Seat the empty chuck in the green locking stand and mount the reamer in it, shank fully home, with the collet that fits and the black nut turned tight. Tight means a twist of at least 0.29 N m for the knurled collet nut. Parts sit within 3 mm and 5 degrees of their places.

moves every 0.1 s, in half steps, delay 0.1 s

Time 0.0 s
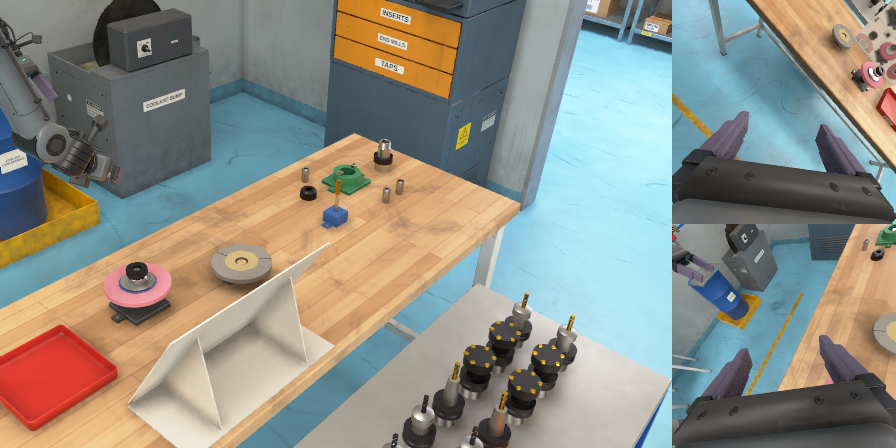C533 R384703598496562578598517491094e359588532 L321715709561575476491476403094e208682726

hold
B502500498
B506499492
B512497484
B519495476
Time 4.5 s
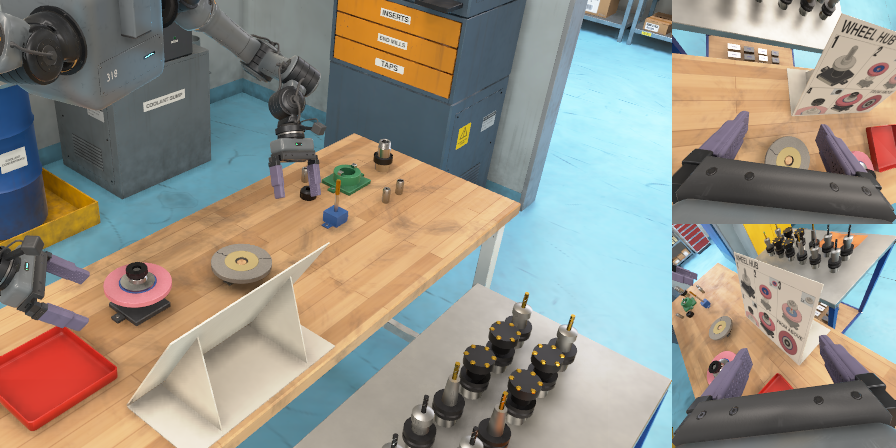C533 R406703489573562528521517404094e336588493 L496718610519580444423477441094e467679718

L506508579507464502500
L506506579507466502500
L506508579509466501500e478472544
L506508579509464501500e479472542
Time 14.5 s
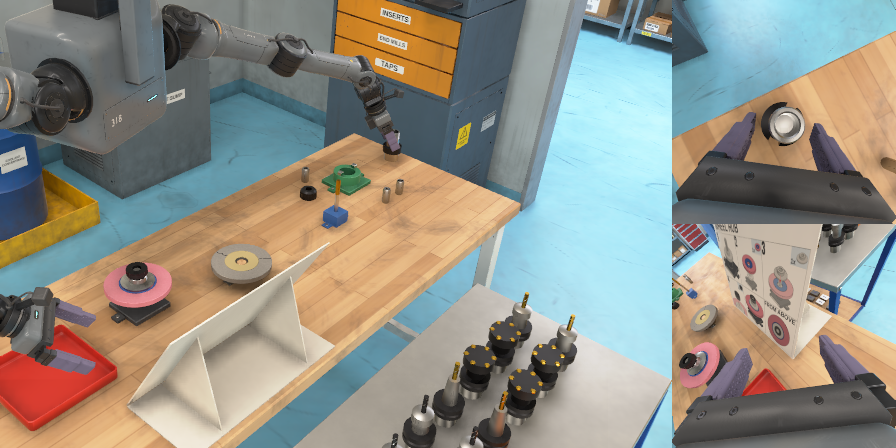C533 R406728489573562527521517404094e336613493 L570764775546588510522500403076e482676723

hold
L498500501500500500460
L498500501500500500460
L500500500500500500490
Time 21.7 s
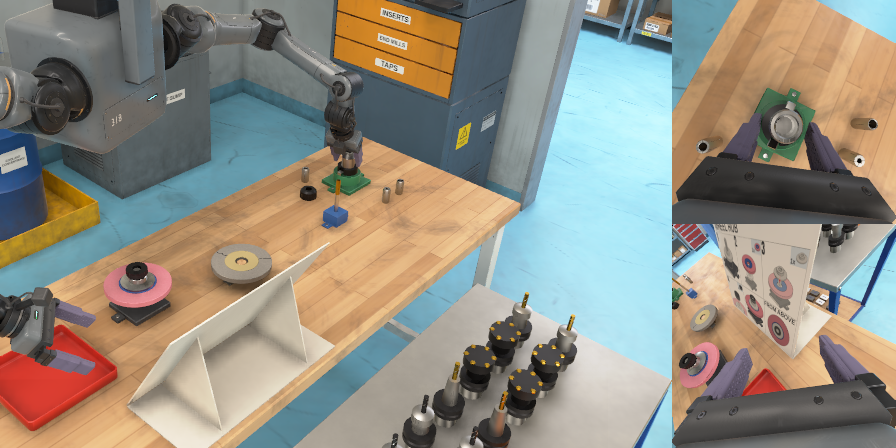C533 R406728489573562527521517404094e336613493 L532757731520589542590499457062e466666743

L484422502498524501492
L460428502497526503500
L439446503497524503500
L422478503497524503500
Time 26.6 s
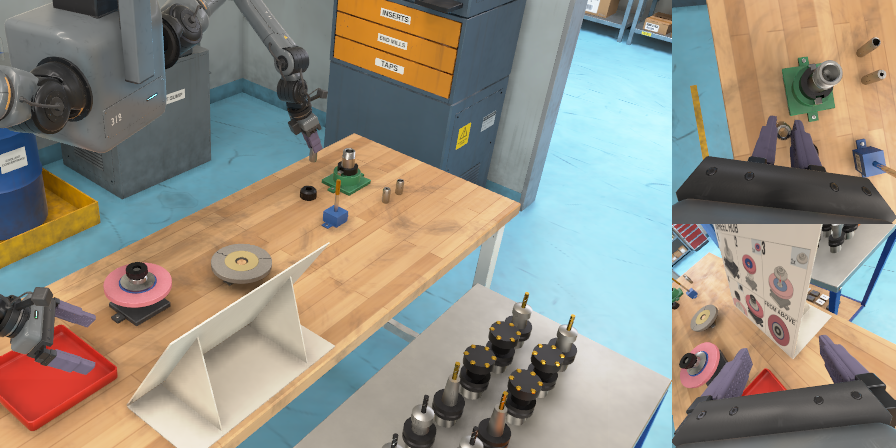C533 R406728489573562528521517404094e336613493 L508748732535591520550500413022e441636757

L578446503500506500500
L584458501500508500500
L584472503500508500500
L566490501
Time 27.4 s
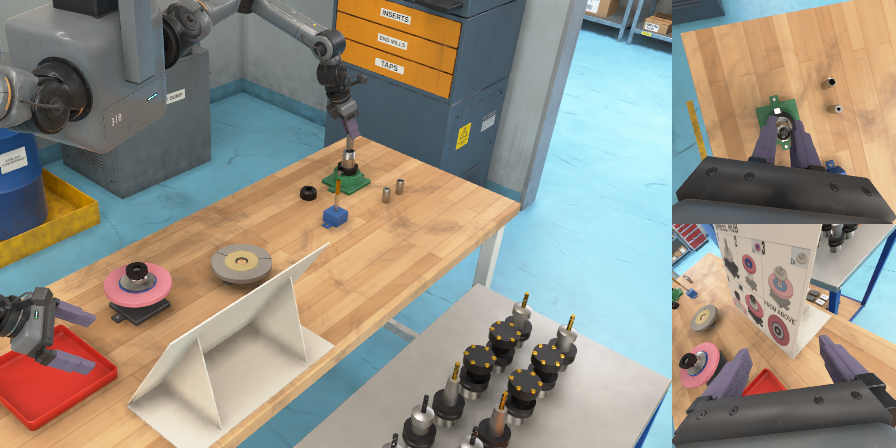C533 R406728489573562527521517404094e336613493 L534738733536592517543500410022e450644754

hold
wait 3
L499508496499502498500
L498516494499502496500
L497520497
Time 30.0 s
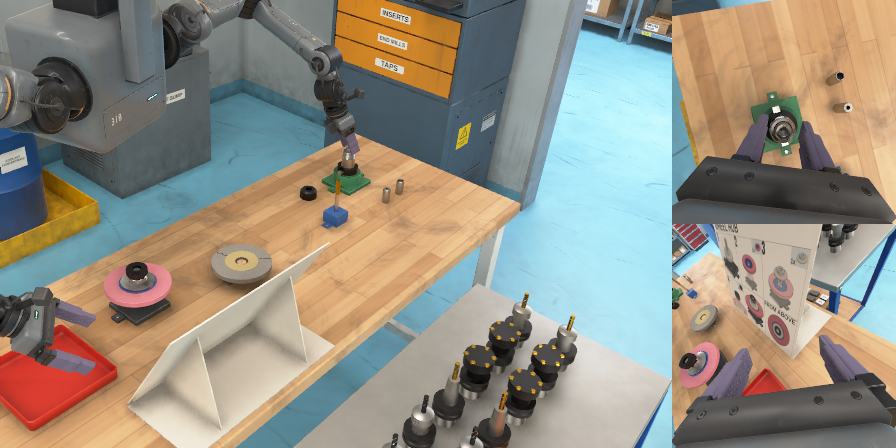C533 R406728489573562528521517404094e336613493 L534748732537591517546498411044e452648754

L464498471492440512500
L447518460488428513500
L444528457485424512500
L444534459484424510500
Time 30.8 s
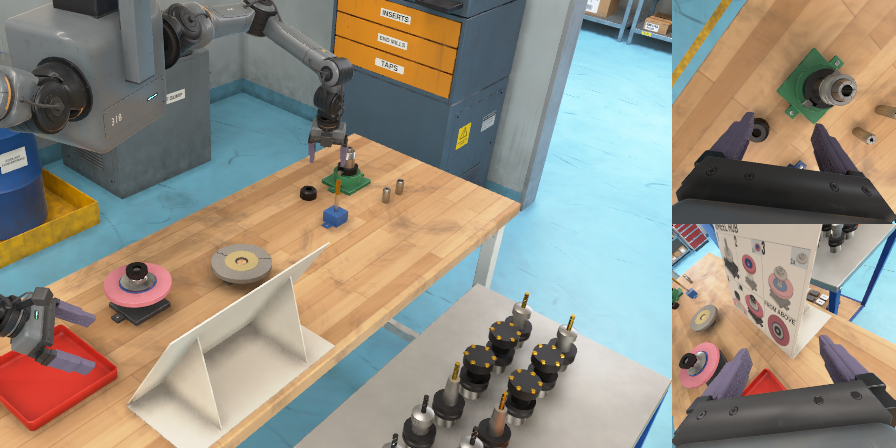C533 R406728489573562527521517404094e336613493 L515755718503599517600498492080e461659748

L450544463482426496500
L462544471483434495500
L479538484488450496500
L491524493492470496500
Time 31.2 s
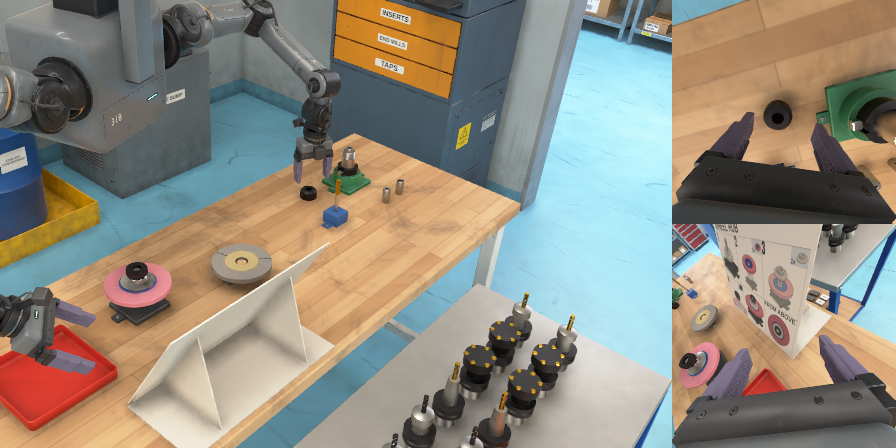C533 R406728489573562528521517404094e336613493 L504765710499600504589499546080e458658750

L497510497495488498500
L500502500
L501500502500500500500
hold
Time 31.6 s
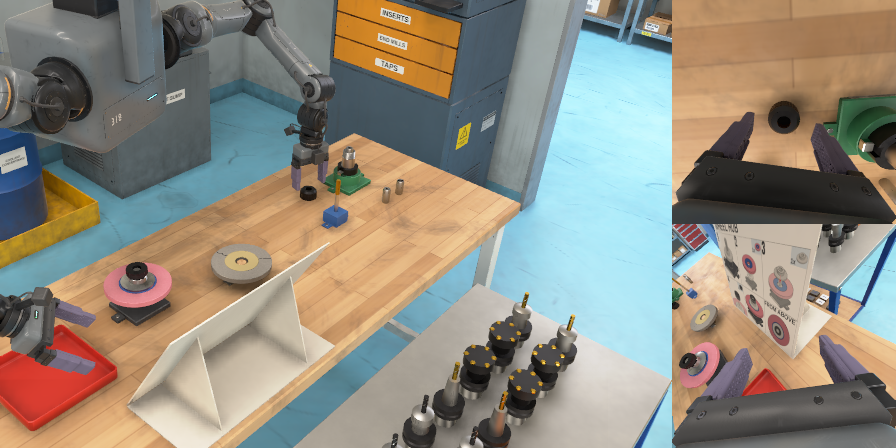C533 R406728489573562527521517404094e336613493 L503768709501600499582500558080e457658750

hold
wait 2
L502510499
L499522498
L499528498
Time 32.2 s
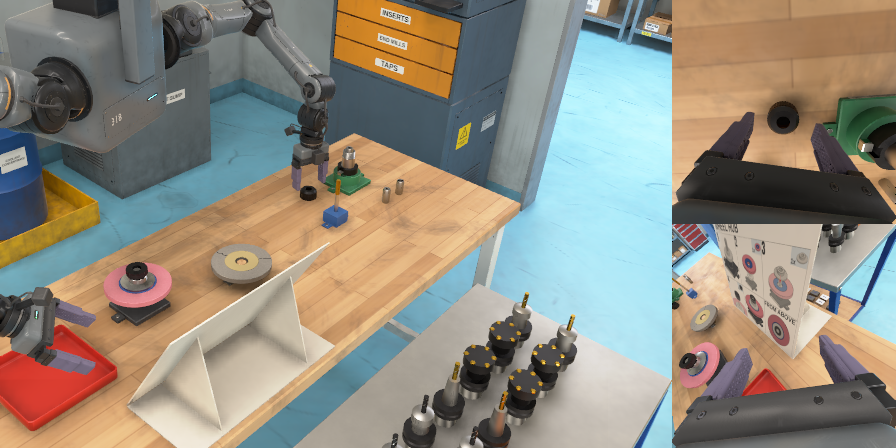C533 R407728489573562528521517404094e336613493 L503769709501600500582500558080e458659750

L499530498
L500528500
L500524500
L500514500
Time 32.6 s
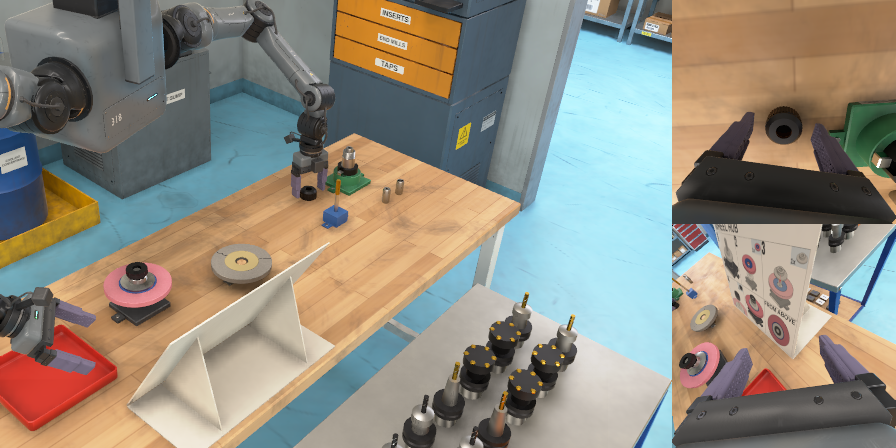C533 R406728489573562527521517404094e336613493 L503776709500600500582500558080e459662749

hold
L500500500
L500500500500500500460
L500500500500500500460
L500500500500500500460
hold
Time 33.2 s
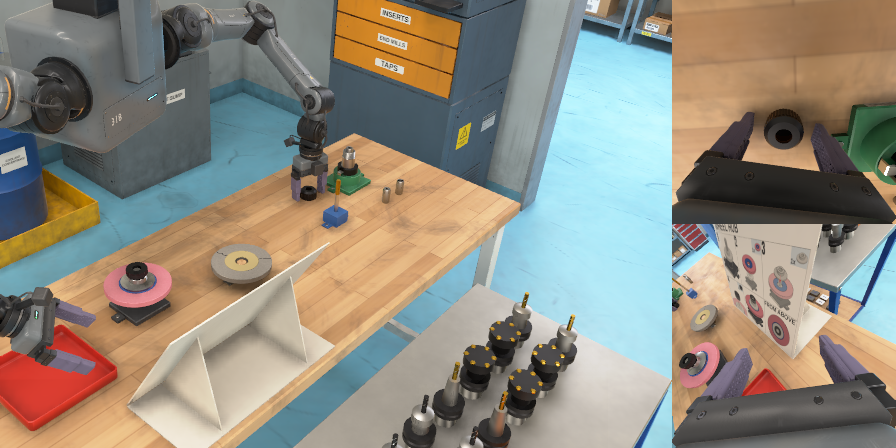C533 R406728489573562527521517404094e336613493 L503777709500600500582500558080e459664749

L500500500500500500460
L500500500500500500460
L500500500500500500460
L500500500500500500490
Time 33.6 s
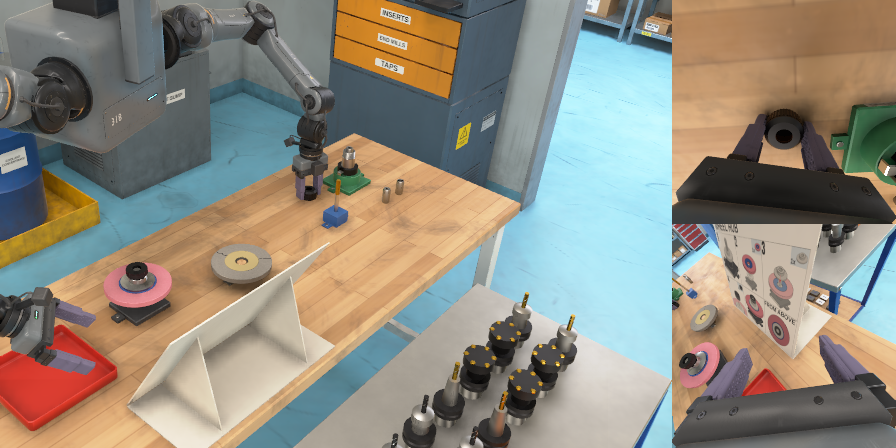C533 R406728489573562527521517404094e336613493 L503777709500600500582500558049e459664749

L500500500500500500490
L500500500500500500490
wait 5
L500484500500486500500
L503466501500470500500
L508446505500456500500
L511432507500444500500
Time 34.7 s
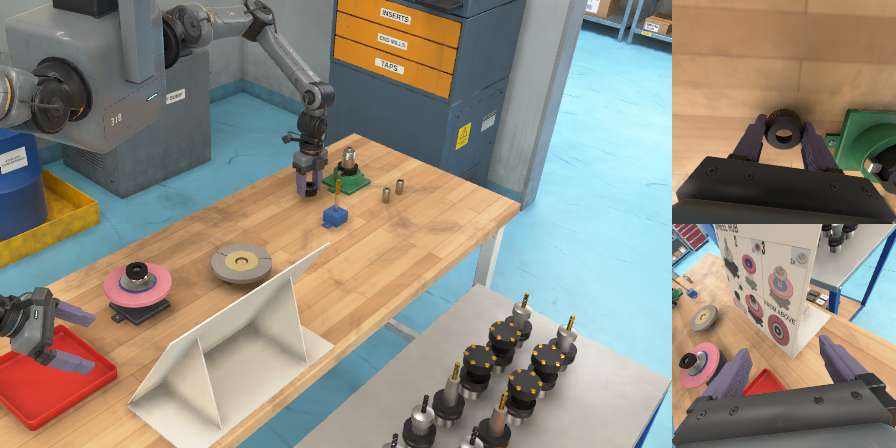C533 R406728489573562528521517404094e336613493 L503773709500600500572500570049e458662749

L518430515500438500500
L527434520500436500500
L535440525500436500500
L541446532500436500500
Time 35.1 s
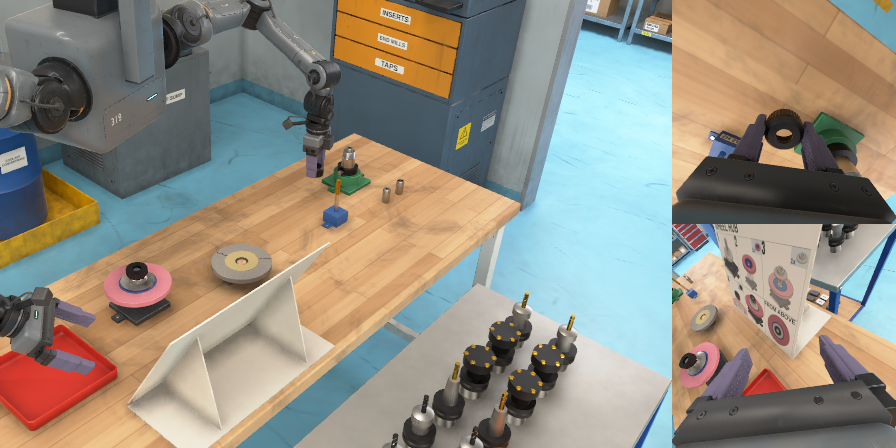C533 R406728489573562528521517404094e336613493 L508758712501600500532499595049e456654751

L545452535500434500500
L548456538500434500500
L553462540500436500500
L554468542500438500500
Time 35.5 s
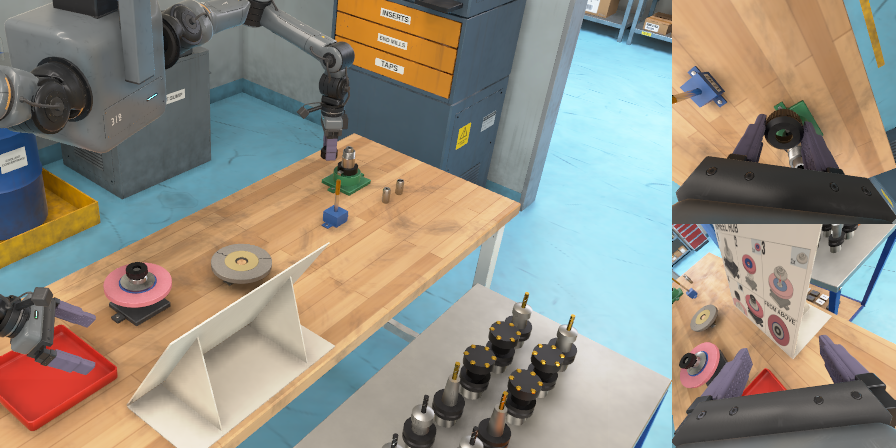C533 R406728489573562528521517404094e336613493 L518747720501600500482500598049e457653751

L554476542500438500500
L553484540500440500500
L541496532502452499500
L527506520502466499500
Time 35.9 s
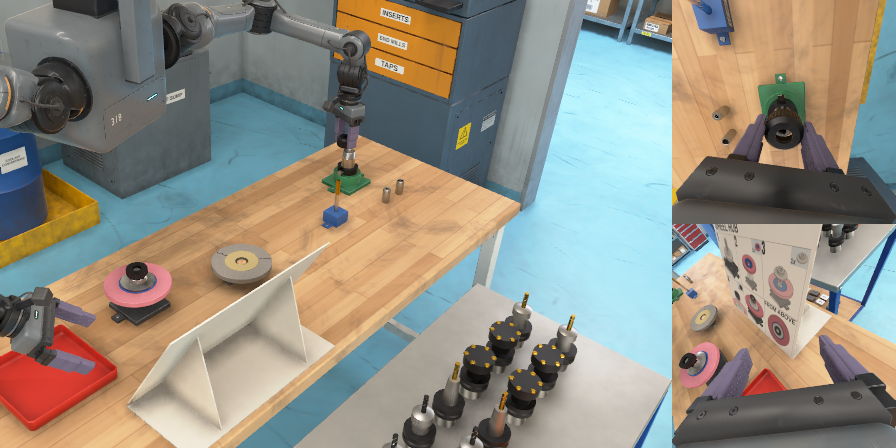C533 R406728489573562527521517404094e336613493 L530743729500600500440500580049e461657748

L512506508500482500500e509500495
hold
hold
L499500503
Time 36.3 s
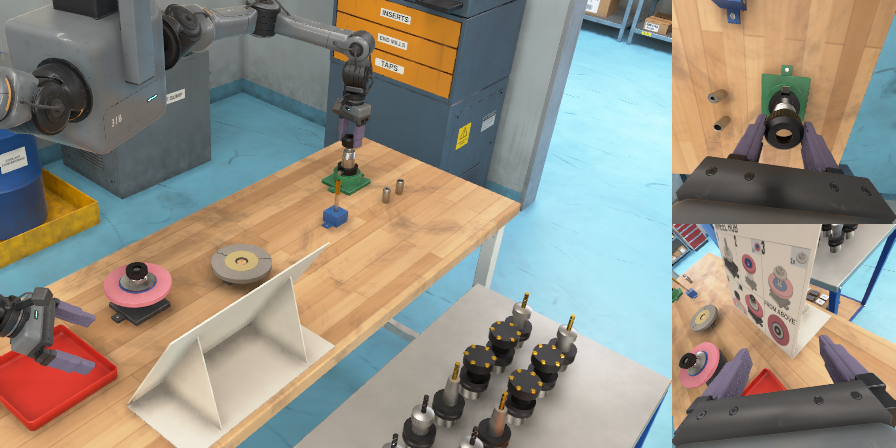C533 R406728489573562527521517404094e336613493 L532744731500600500431500572049e464659746

hold
hold
hold
L500510500
L500520500
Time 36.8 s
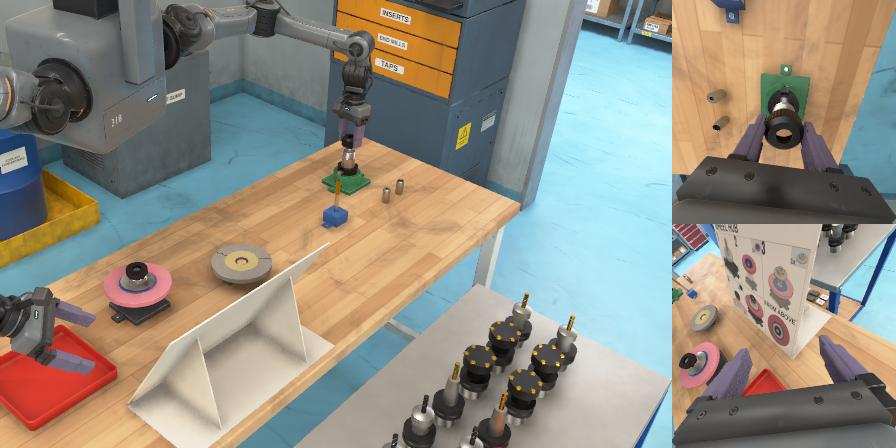C533 R406728489573562527521517404094e336613493 L532744731500600500431500572049e464659746

L500524500
L500524500
L500520500
L500516500
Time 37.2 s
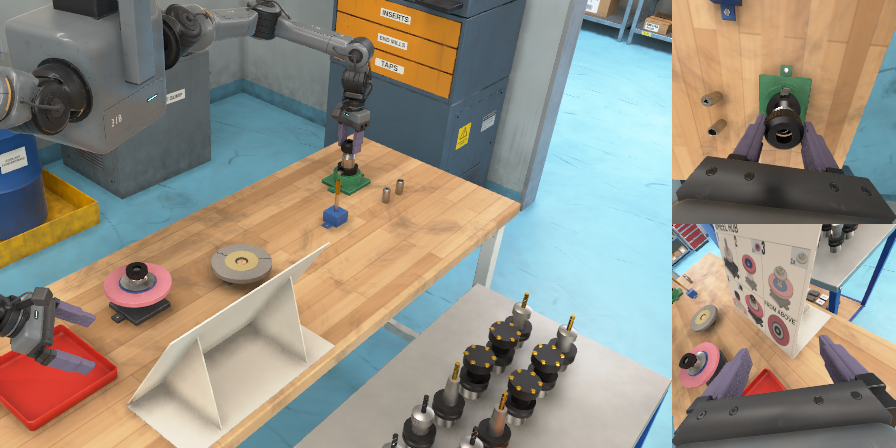C533 R406728489573562527521517404094e336613493 L532749731500600500431500572049e464660746

L501508502
L501502502500500500500
hold
hold
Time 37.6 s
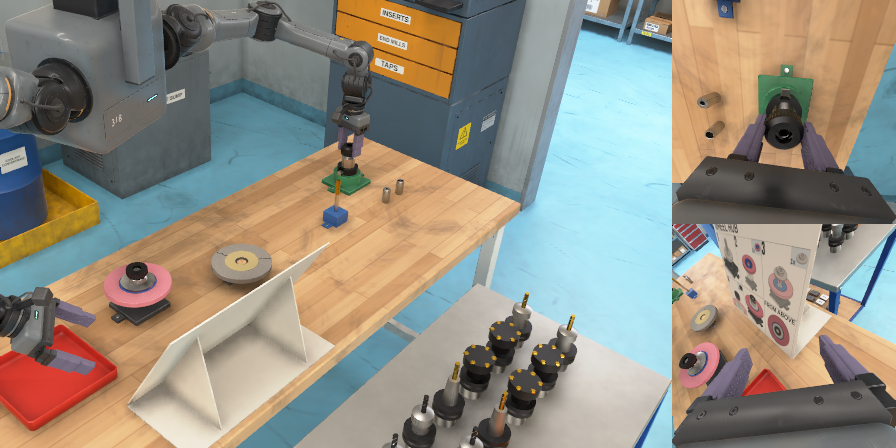C533 R406728489573562527521517404094e336613493 L532751731500600500431500572049e464661746

L500502500500546500500
L498502501500592500500
L498502501500608500500
L498502501502610499500
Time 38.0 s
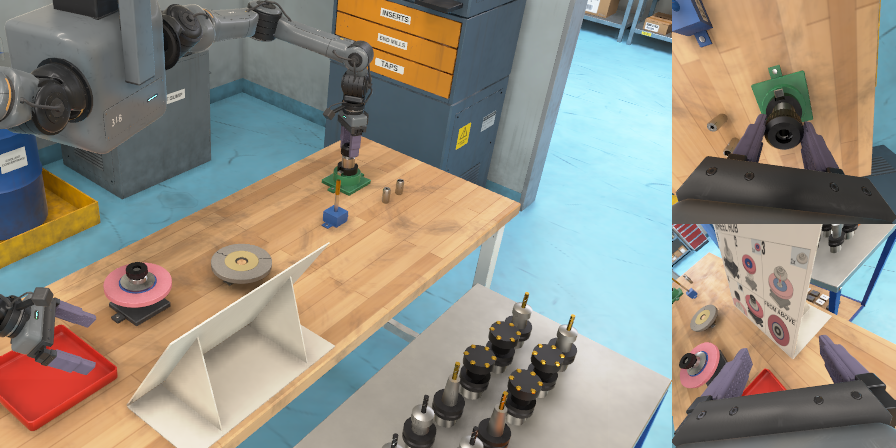C533 R407728489573562527521517404094e336613493 L532751731500600500469500595049e464661746

L498502501502608499500
L501502502502608499500
L501502502502608499500
L499502503502608499500
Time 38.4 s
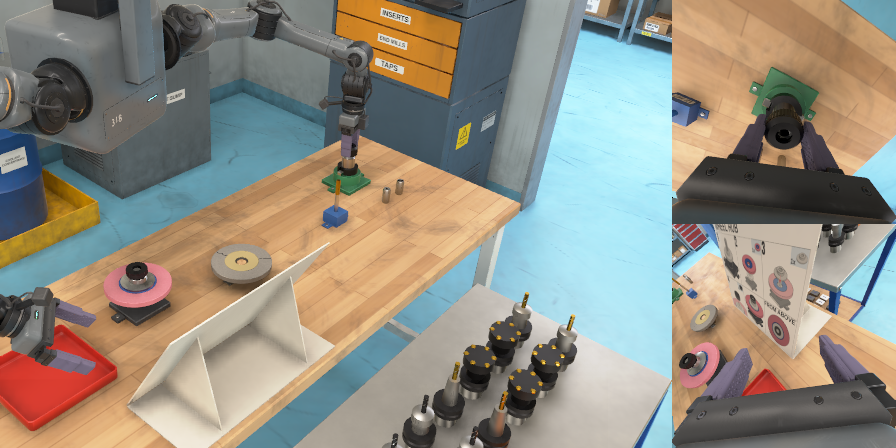C533 R407728489573562527521517404094e336613493 L532751731501600500549500587049e464660746

L499502503502608499500
L498502501502608499500
L499502503502608499500
L501502502502610499500
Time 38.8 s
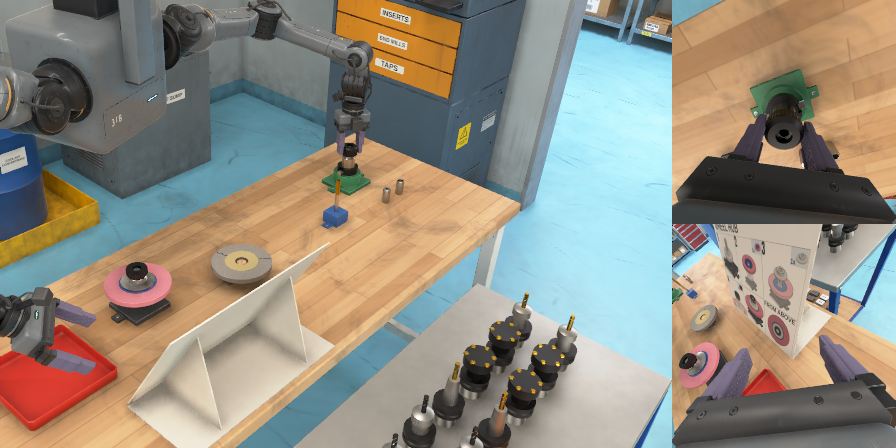C533 R407728489573562527521517404094e336613493 L532751731500600500597500523049e464660746

L501502502502610499500
L501502502502608499500
L499502503502608499500
L499502503502608499500
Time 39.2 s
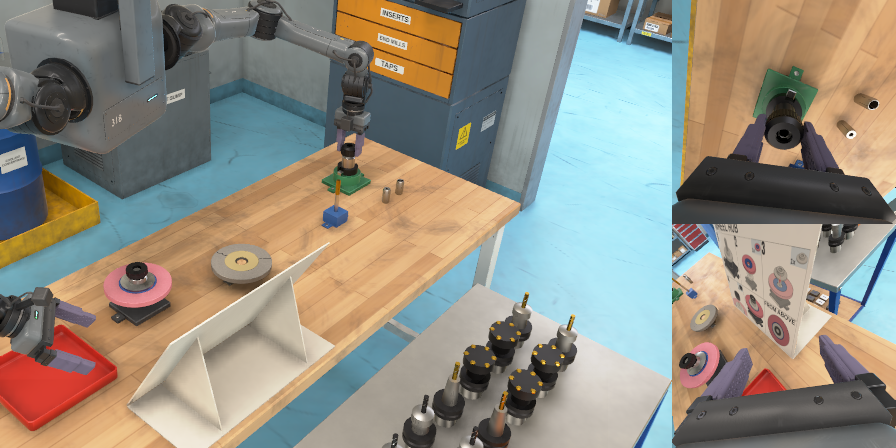C533 R407728489573562527521517404094e336613493 L532751731500600500582500443049e465660746

L501502502502608499500
L501502502502608499500
L501502502502608499500
L501502502502610499500
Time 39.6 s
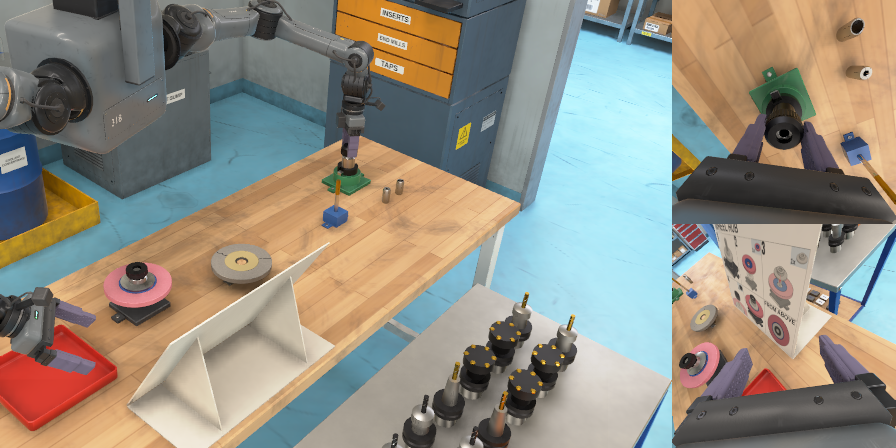C533 R407728489573562527521517404094e336613493 L532751731500600500513500401049e465660746

L501502502501608497500e501490502
L501502502501608497500
L500502500502608499500
L500502500502608499500
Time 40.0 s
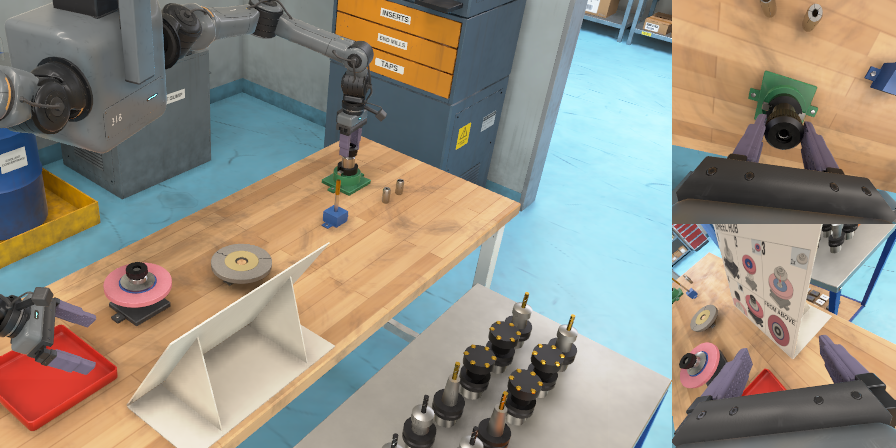C533 R407728489573562528521517404094e336613493 L532752731500600500436500423049e465658746

L500502500502610499500
L501502502502602499500
L501502502501562497500
L500502500501520497500
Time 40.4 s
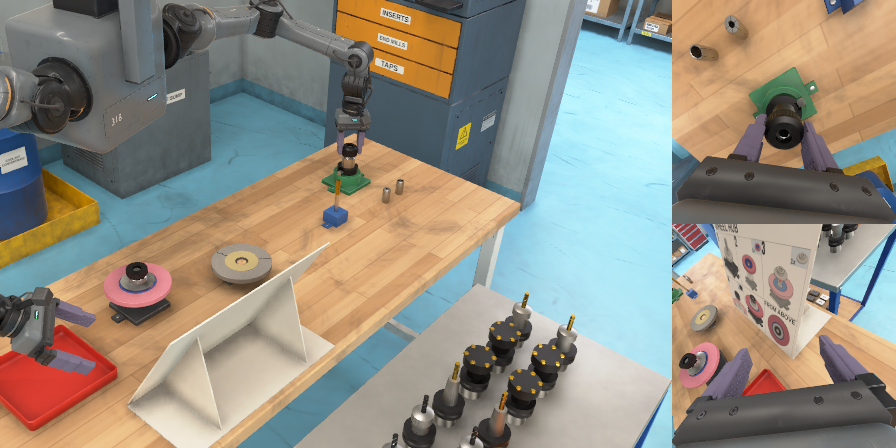C533 R407728489573562527521517404094e336613493 L532752731500600500401500489049e465658745

hold
hold
L500500500500500500500
hold
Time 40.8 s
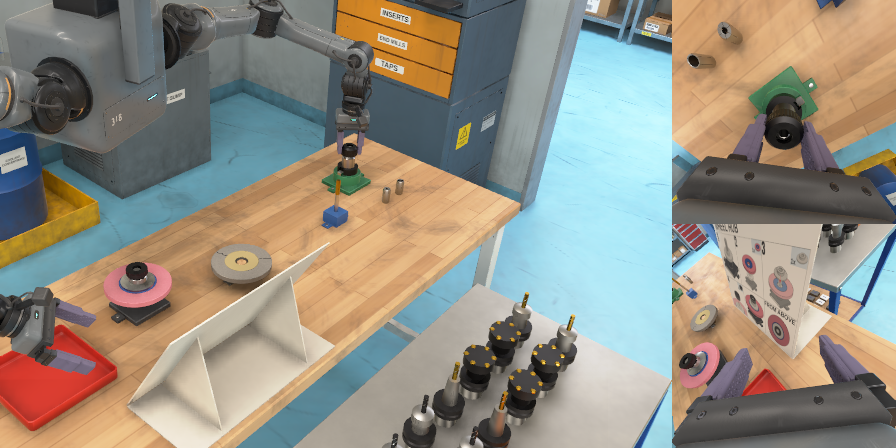C533 R407728489573562528521517404094e336613493 L532752731500600500400500493049e465658746

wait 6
L500500500500500500511
hold
hold
hold
hold
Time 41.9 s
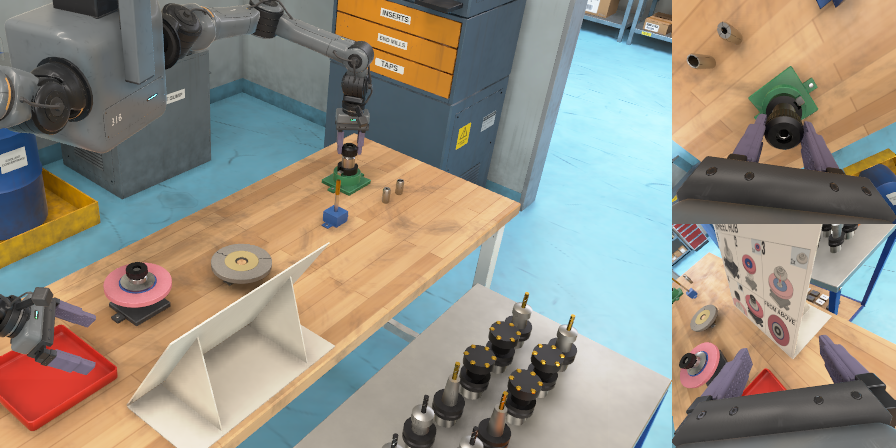C533 R407728489573562527521517404094e336613493 L532752731500600500400500493054e465658745

hold
L500500500500490500500
L500502500501452497500
L500502500501416497500
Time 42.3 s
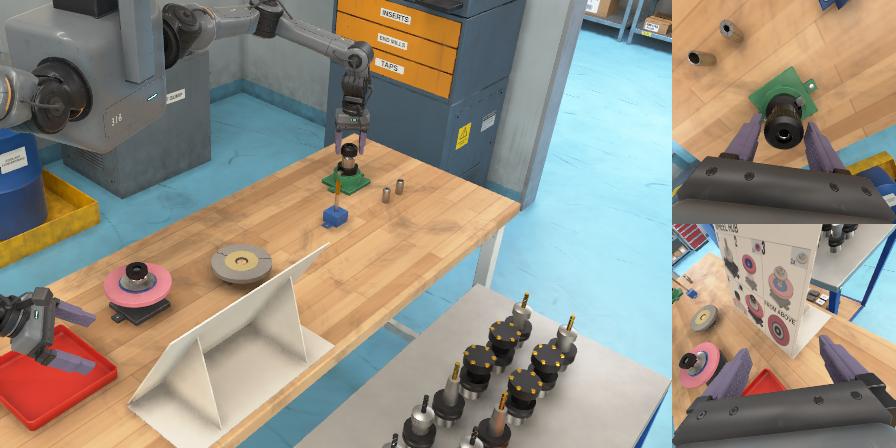C533 R407728489573562527521517404094e336613493 L532752731500600500401500485060e465658745

L499502503500402500500
L500500500498400501500
L500500500499400498500
L500500500499400498500
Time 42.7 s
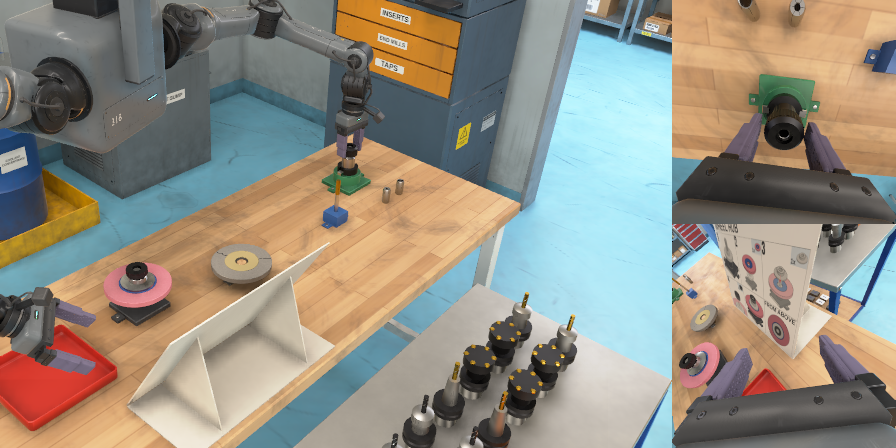C533 R407728489573562527521517404094e336613493 L532752731500600500438500422060e465659746

L500500500500400500500
L500500500500400500500
L502500499499400498500
L498500501498398501500
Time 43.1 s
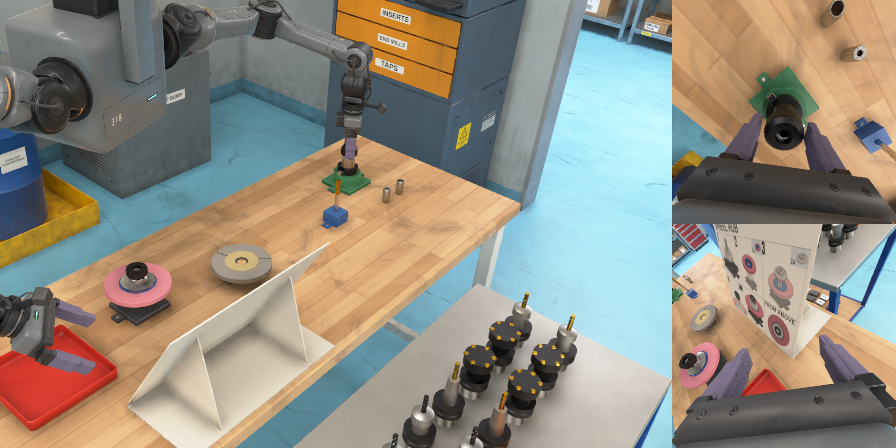C533 R407728489573562527521517404094e336613493 L532752731501600501510501400060e465659746

L500500500498400501500
L500500500500400500500
L500500500500398500500
L500500500500400500500
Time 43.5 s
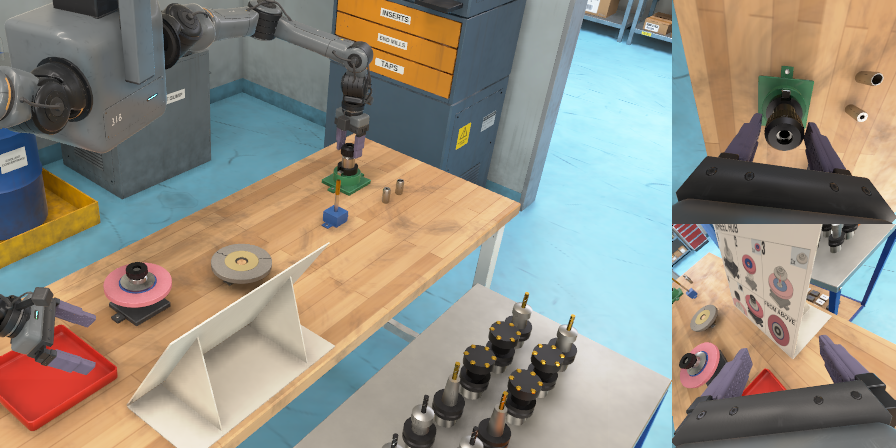C533 R407728489573562527521517404094e336613493 L532752731500600500577500436060e464660746

L500500500500400500500
L500500500500400500500
L500500500499400498500
L500500500499400498500e501494502
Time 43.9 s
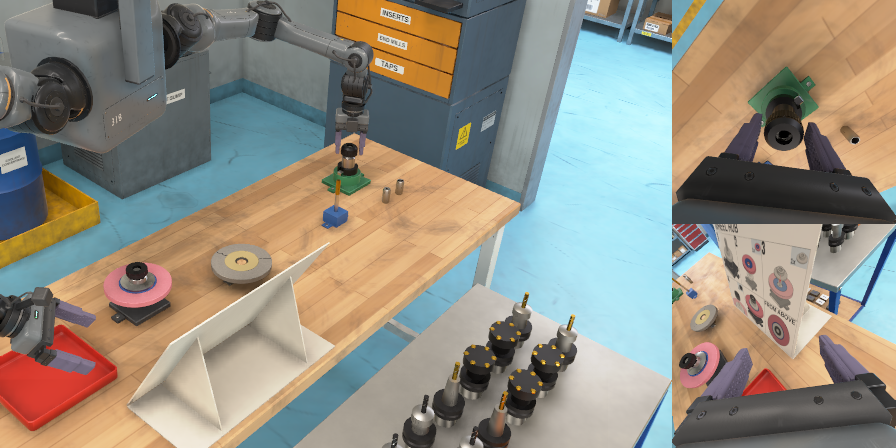C533 R406728489573562527521517404094e336613493 L532752731500600501600499507060e464661746

L500500500500400500500
L500500500498398501500
L498502501498400501500
L500500500500400500500
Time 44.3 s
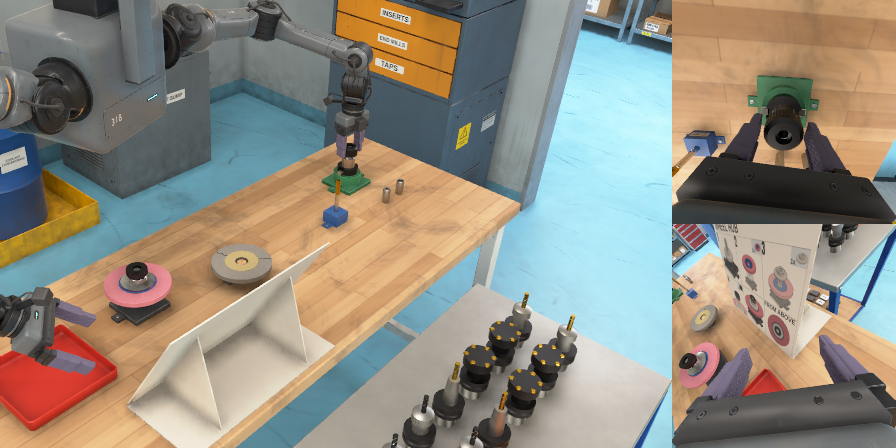C533 R407728489573562527521517404094e336613493 L532752731500600500566500575060e464661746

L502498499500400500500
L500500500499400498500
L500500500499400498500
L500500500498398501500
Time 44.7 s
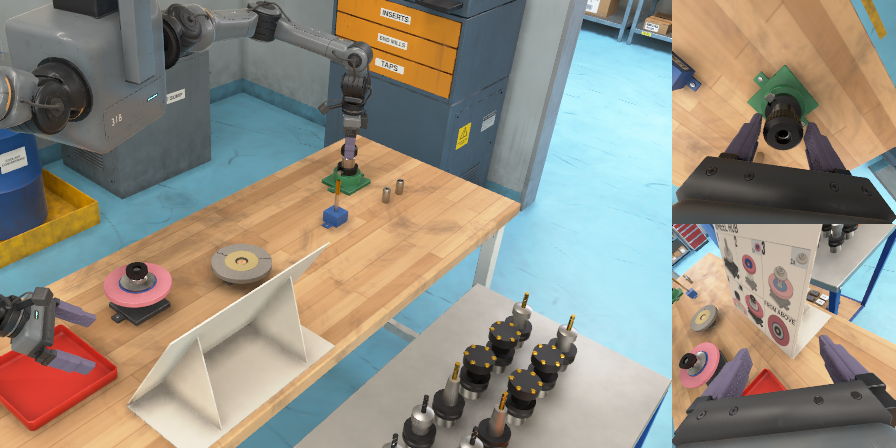C533 R407728489573562527521517404094e336613493 L532752731501600501496499600060e464661746

L499500498498398501500
L499500498500410500500
L498500501500448500500
hold
